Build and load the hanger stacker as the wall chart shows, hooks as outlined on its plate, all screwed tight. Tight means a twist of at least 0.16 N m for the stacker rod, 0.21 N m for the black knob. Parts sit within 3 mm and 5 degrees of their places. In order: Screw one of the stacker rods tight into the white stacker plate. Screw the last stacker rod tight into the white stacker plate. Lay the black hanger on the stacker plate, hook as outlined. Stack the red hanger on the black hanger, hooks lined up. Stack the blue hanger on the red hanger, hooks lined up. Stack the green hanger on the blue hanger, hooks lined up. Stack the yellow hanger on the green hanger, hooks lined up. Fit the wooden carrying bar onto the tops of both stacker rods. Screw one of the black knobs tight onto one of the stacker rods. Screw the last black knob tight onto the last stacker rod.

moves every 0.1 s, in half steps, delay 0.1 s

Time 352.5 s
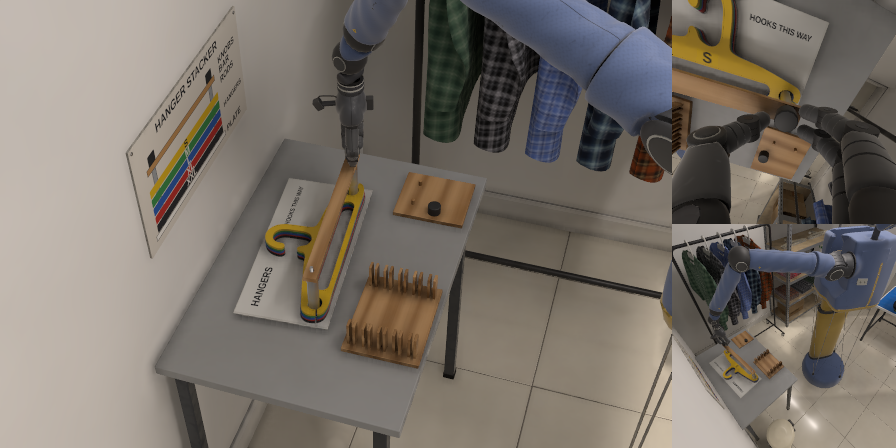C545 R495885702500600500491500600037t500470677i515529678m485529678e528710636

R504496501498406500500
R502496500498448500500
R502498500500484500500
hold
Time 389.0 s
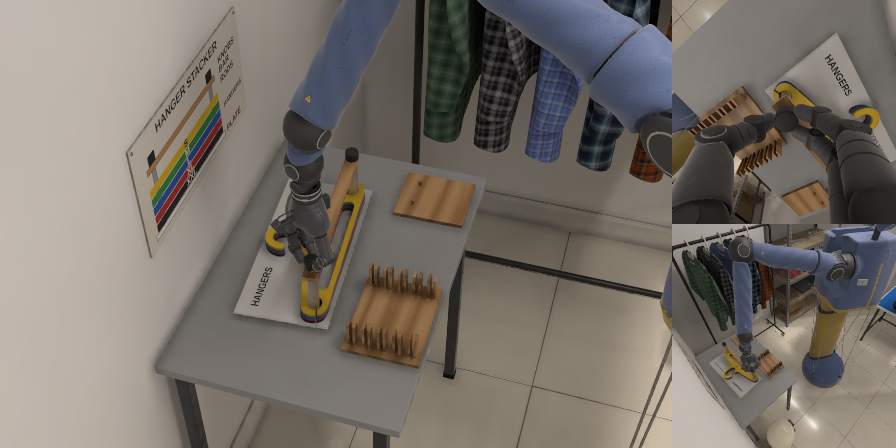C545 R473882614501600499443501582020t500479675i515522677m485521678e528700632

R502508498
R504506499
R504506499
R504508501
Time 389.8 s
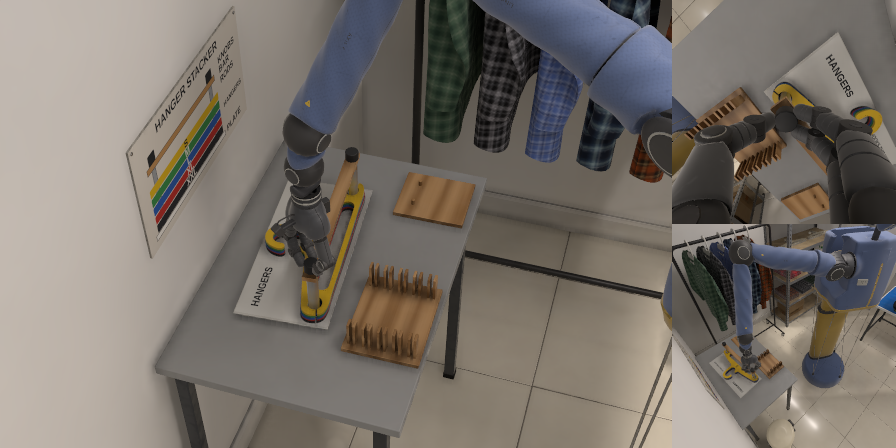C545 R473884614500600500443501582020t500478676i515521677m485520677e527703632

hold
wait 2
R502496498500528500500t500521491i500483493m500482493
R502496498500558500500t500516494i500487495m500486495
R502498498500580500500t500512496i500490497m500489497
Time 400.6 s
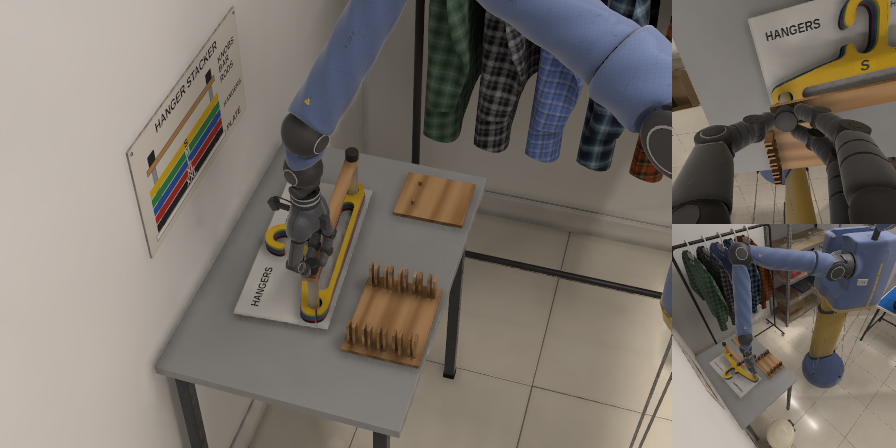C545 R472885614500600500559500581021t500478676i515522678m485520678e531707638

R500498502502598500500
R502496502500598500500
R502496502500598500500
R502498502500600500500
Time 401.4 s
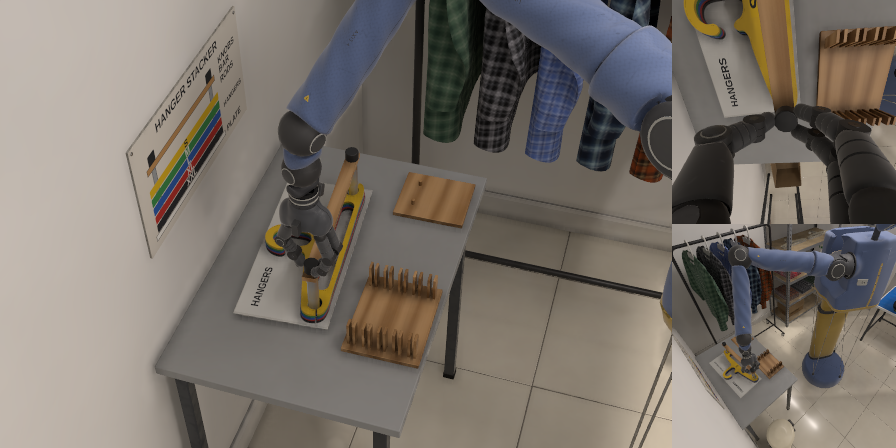C545 R472885615500600500587500451021t500478676i515522678m485521678e535712643

R506496503500598500500
R506498501500598500500
R506498501502598500500
R506496501502598500500
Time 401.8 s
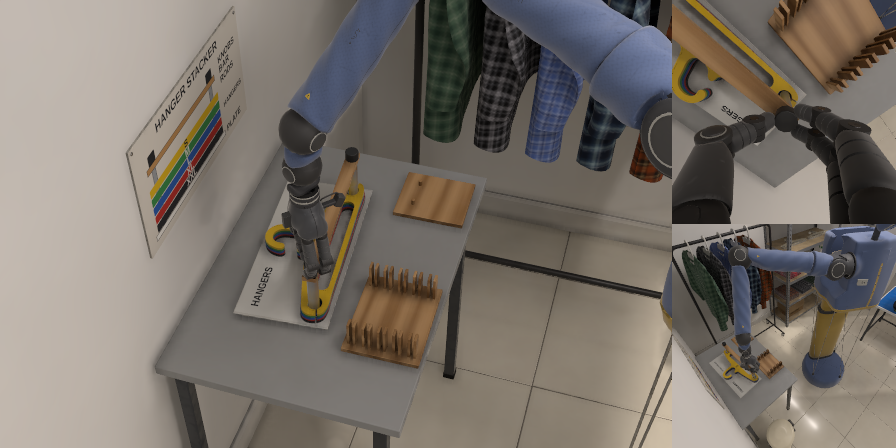C545 R472885615500600500531500405021t500478676i515522678m485521678e537713645

R506498501500598500500
R506498499500598500500
R506496499500598500500
R506496499500596500500e505524509
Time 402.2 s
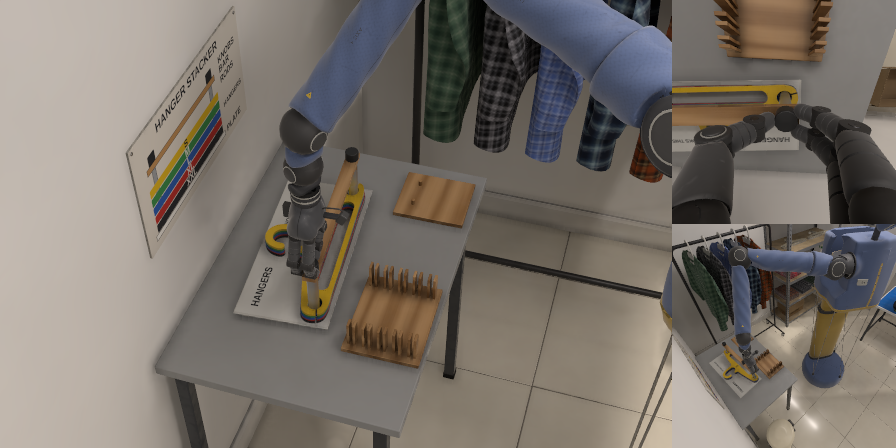C545 R472885615500600500460500408021t500478676i515522678m485521678e538715647

R507496497500598500500
R507496497500598500500
R507496497500598500500
R505496497500600500500
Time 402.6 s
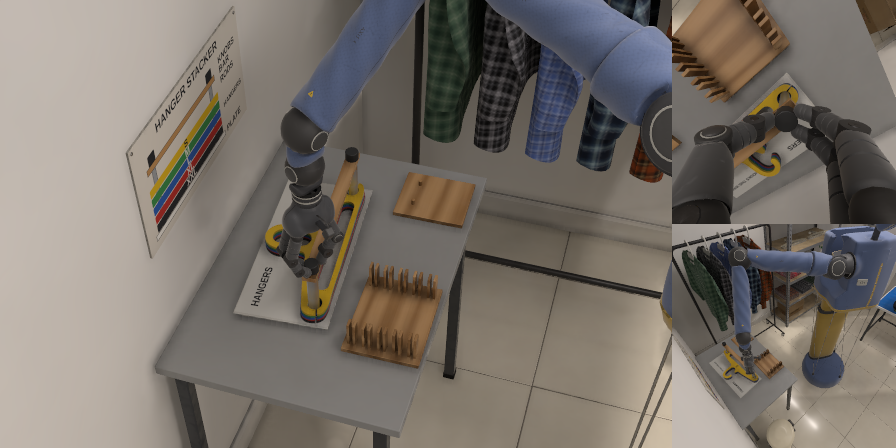C545 R473885615500600499409500458021t500478676i515522678m485521678e540717649

R505496495500600500500
R505496495500596500500
R503496494500596500500
R503496496500590500500
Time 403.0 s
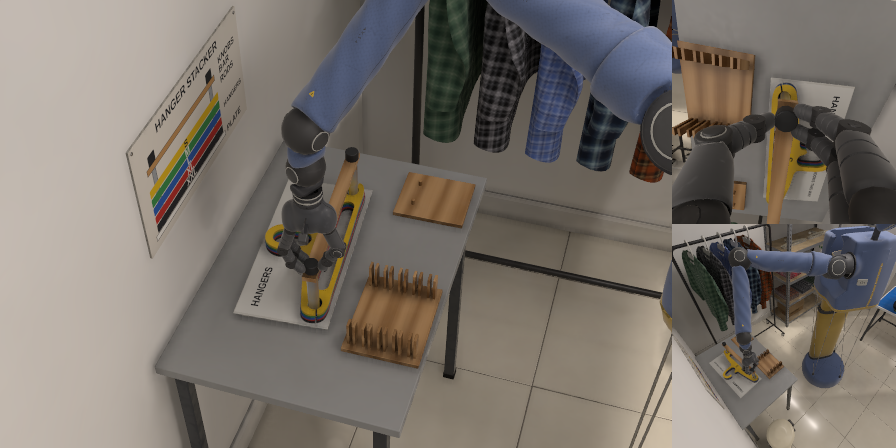C545 R473885615499600500404500529021t500478676i515522678m485521678e541718650

R503496496500554500500
hold
hold
Ri500488496m500490496
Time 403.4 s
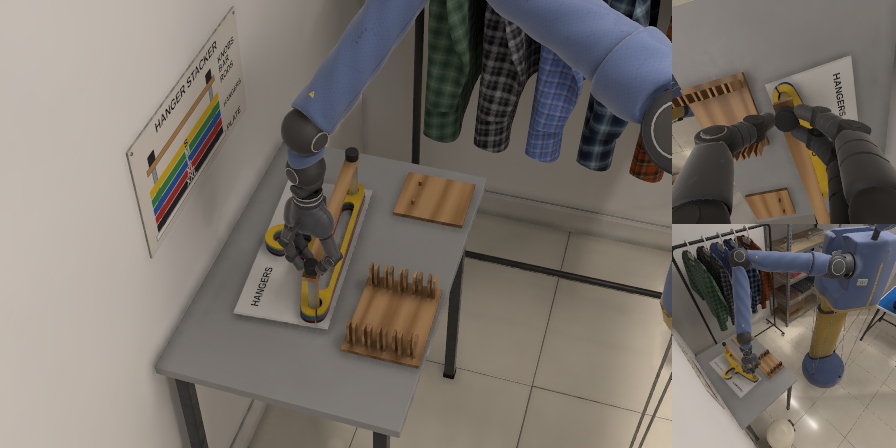C545 R473885614499600500419500559021t500478676i515522678m485521678e541719650

Rt500506498i500494498m500495498
R504496499500496500500t500499500i500500501m500501500
R504496499500486500500t500498500i500501500m500501500
R504498499500474500500t500497500i500502500m500502500
R504498501500446500500t500496500i500503499m500503500
R504498503500416500500t500495500i500505499m500507500
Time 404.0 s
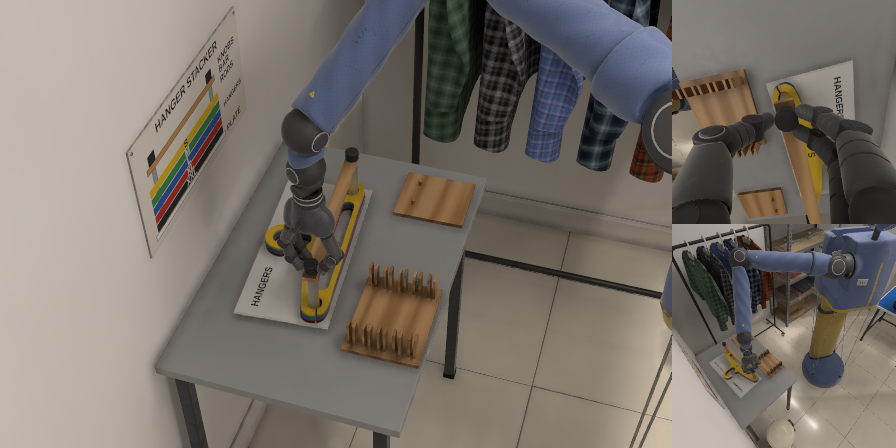C545 R473885614499600500414499551026t500476676i515525679m485523678e541719650

R504496503500404500500t500496500i500505499m500507500
R504496503500402500500t500497500i500503500m500504500
R502494502500402500500m500501500
R501496504500400500500i500499500m500499500
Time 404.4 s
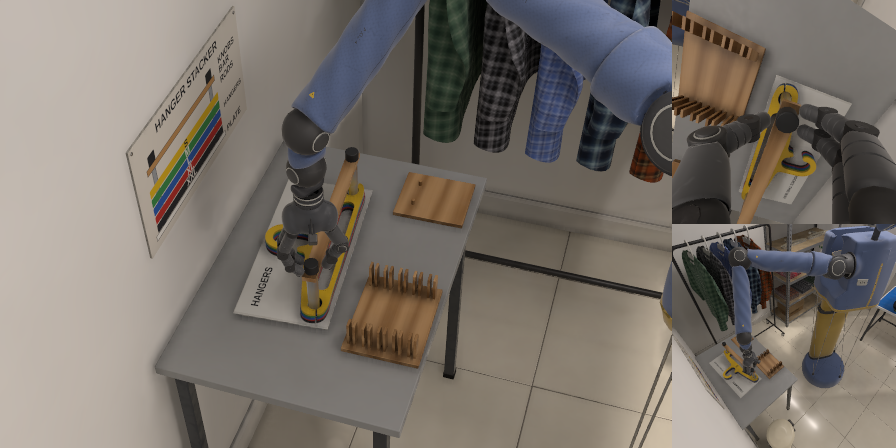C545 R473885615500600500401500487037t500471676i515530678m485530678e540717649

R502496502500400500500i500499500
R502498502500402500500
R500496502500402500500e494506497
R500496500500400500500
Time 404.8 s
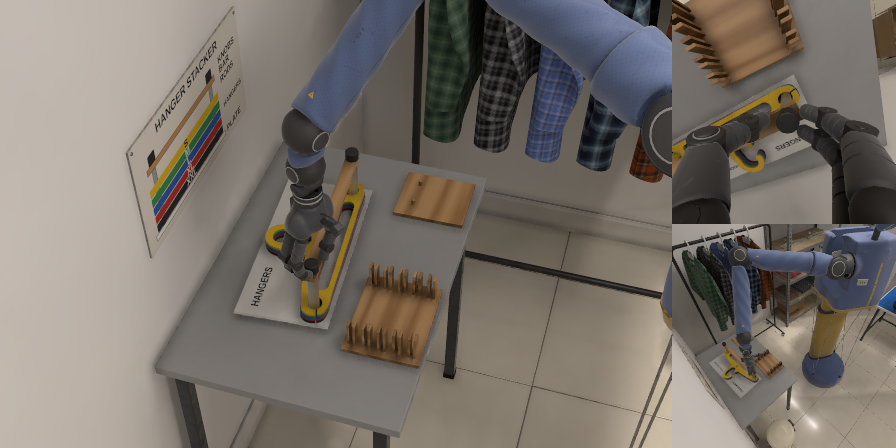C545 R473885615500600500435500424037t500470676i515529678m485529678e539715647

R502496500500400500500
R502498500500400500500
R500496498498402500500
R500496498500400500500
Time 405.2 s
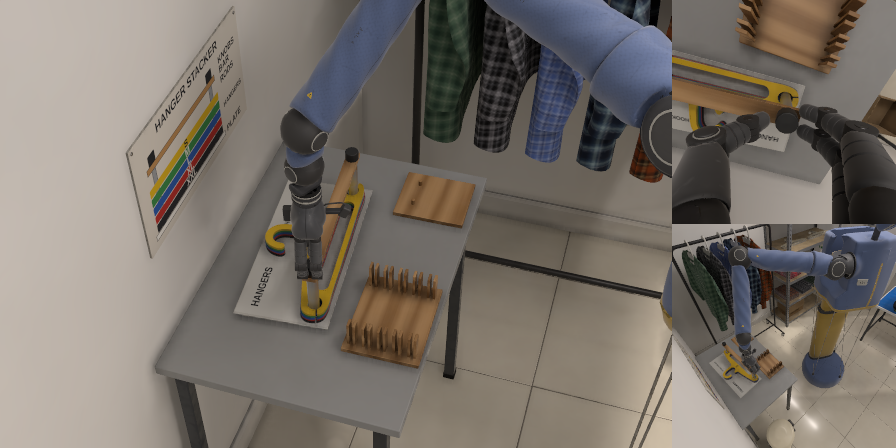C545 R473885615500600500504500400037t500470676i515529678m485529678e538714646

R500496498500400500500
R500498498500402500500
R500496498500402500500
R502496498500402500500
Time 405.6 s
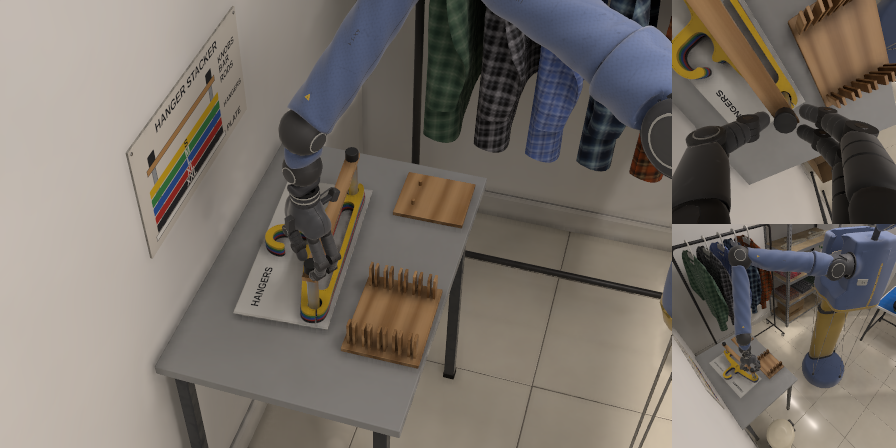C545 R472885615501600500570500429037t500470676i515529678m485529678e536713644

R503496496498402500500
R503496496498400500500
R502496498500400502500
R504496499500400502500
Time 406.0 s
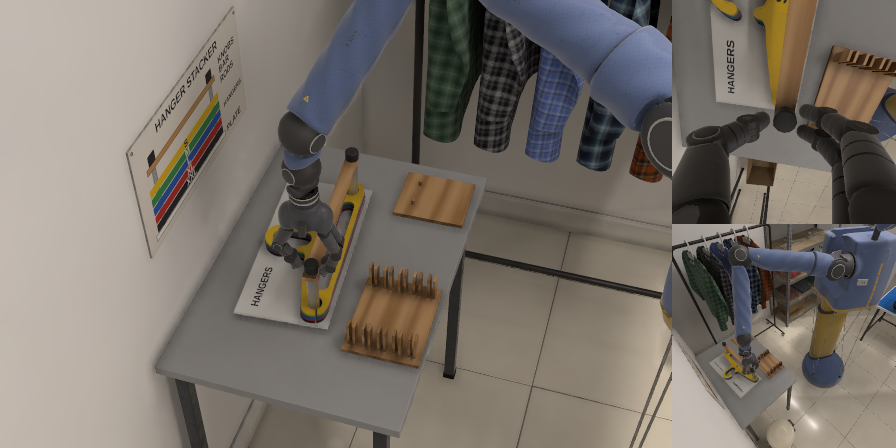C545 R472885614501600500600499494037t500470676i515529678m485529678e534711642

R504496499500400500500
R505496497498402500500
R505496497498402500500
R504496499500400500500
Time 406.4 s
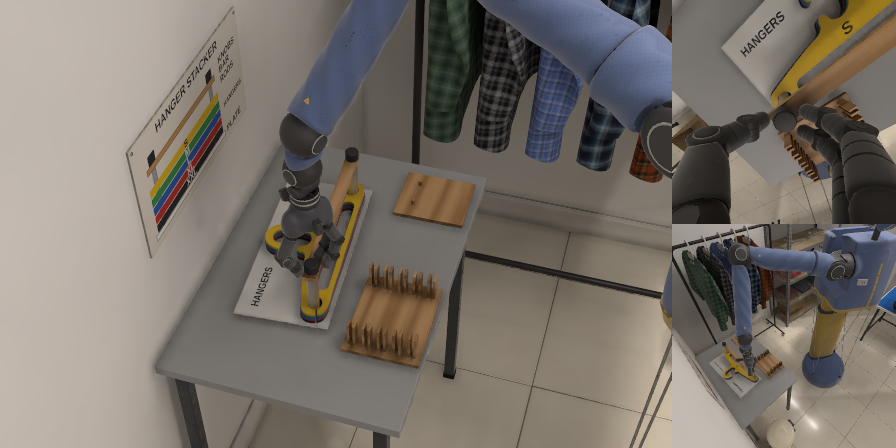C545 R472885614500600500578499563037t500470676i515529678m485529678e532708639

R504496499500400502500
R506496499498400502500
R506496499498398500500e488500488
R506496501500398500500
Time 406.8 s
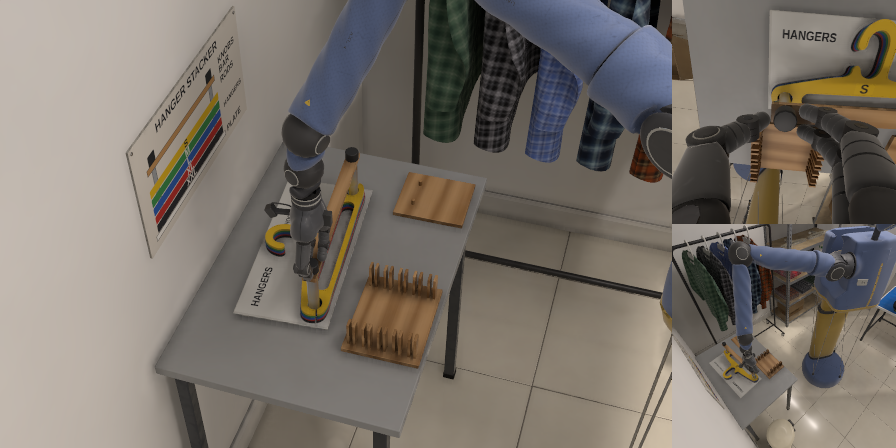C545 R472885614500600500515500599037t500470676i515529678m485529678e529705635

R506496503500398500500
R504496501500406500500
R504496501500440500500
R504496499500478500500
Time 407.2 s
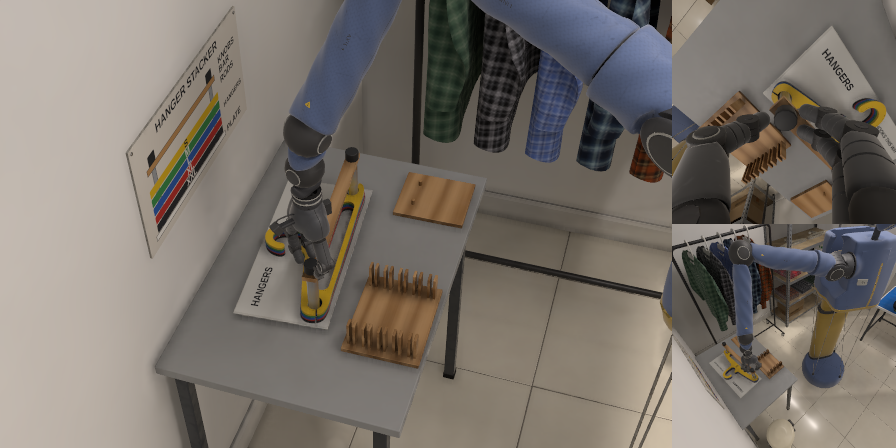C545 R473885614500600500444500583037t500470676i515529678m485529678e526702631

hold
hold
Rt500503500i500496500m500496500
Rt500504500i500495500m500495500
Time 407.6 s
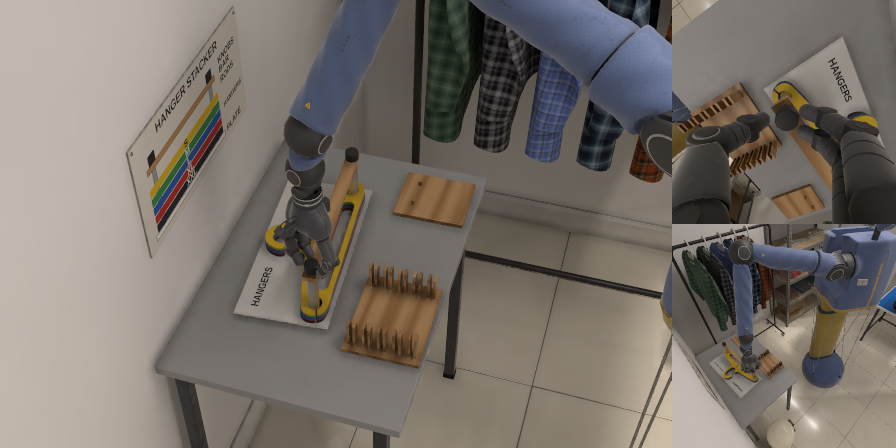C545 R473885614500600501436500577037t500470676i515529678m485529678e525701630

R502498500500502502500t500504500i500495500m500495500
Rt500504500i500495500m500495500
R504496499500504500500t500504500i500495500m500495500
R504496499500508500500t500504501i500500499m500495500
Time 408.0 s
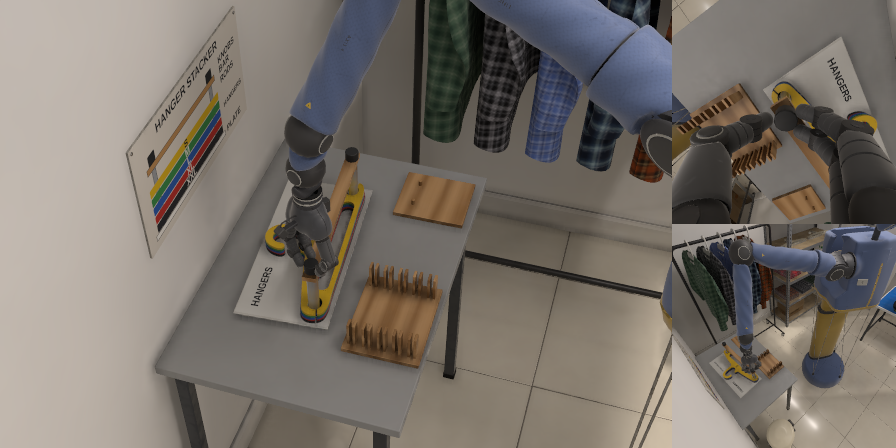C545 R473885614499600500437499577027t500474676i515524678m485523678e526701630

R502496498500516500500t500499500i500500499m500495500
R502496498500530500500t500504498i500494498m500496498
R502498498500560500500t500509496i500490498m500493497
R502498498500588500500t500511496i500490497m500492496
